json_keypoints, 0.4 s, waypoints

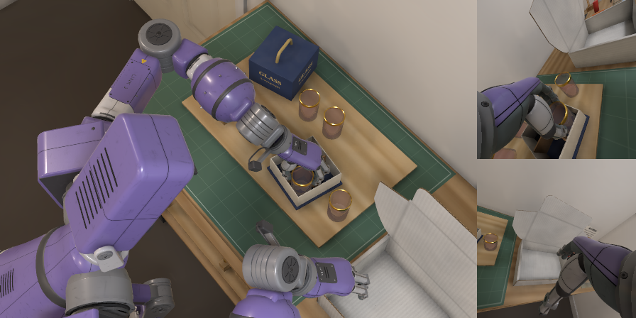R 492 -139 300, 0 0 -100, 100 0 0, 96, tips 15 -12 123, 21 106 124, 4 106 125, -13 107 122. L 525 187 87, 1 0 -100, -97 26 -1, 44, tips 15 -17 124, 24 -76 126, 7 -76 125, -10 -43 56. Base. Camera 316 -478 1463, 4 47 -88, 99 -15 -3
{"right": {"points": [491.5, -138.6, 419.9, 433.7, -138.6, 299.8, 549.7, -138.6, 300.0], "thumb": [14.9, -12.0, 123.1], "index": [21.1, 105.6, 124.2], "middle": [3.9, 106.3, 125.3], "ring": [-12.5, 106.7, 121.6]}, "left": {"points": [524.0, 187.6, 207.5, 493.5, 195.5, 87.2, 555.8, 178.8, 87.7], "thumb": [15.2, -16.7, 124.4], "index": [23.6, -76.2, 125.7], "middle": [6.7, -76.2, 125.3], "ring": [-10.3, -43.0, 55.9]}, "base": [0.0, 0.0, 0.000]}

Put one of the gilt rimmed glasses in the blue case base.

{"right": {"points": [491.4, -138.7, 420.1, 433.6, -138.7, 300.0, 549.6, -138.6, 300.2]}, "left": {"points": [524.0, 187.5, 203.9, 492.0, 195.7, 83.7, 557.5, 178.2, 84.2], "thumb": [15.6, -14.7, 124.7], "index": [23.9, -78.5, 125.6], "middle": [6.7, -78.3, 125.3], "ring": [-10.3, -42.9, 55.9]}, "base": [-0.1, 0.1, 0.000]}
